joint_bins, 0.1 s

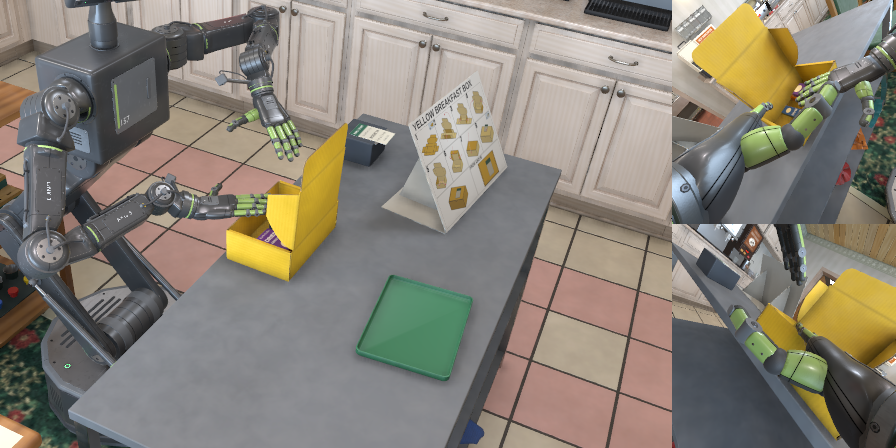R joints 31 44 -70 129 -10 -45 59, 402 -16 831, 42 33 -85, 67 51 53, 93, tips 116 43 47, 31 148 91, 4 153 102, -17 145 97, -39 129 77. L joints 90 71 -87 140 67 -58 44, 371 162 957, 4 -8 -100, -84 54 -8, 90, tips 116 -43 47, 27 -143 97, 5 -154 102, -18 -145 97, -39 -123 85. Torso joints 373. Base. Camera 1173 -1336 1946, -30 76 -58, 90 42 8

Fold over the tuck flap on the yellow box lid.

128 128 128 128 128 128 128 207 128 128 128 125 129 127 128 128 128 128 128 128 125 126 130 129 126 129 128 128 126 131 235 127 132 135 127 135 135 128 139 136 130 140 136 130 131 132 128 128 128 128
